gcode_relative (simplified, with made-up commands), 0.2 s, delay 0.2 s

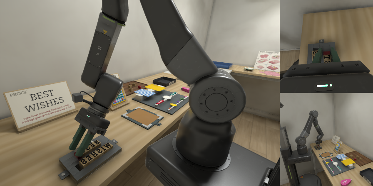R 307 290 47, -13 63 -77, 98 20 0, 30. Base. Camera -80 370 380, 71 -60 -37, -64 -77 4

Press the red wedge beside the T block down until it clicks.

G91 G1 X0.0 Y0.0 Z0.0 A0.0 B0.0 C0.0 S0.2
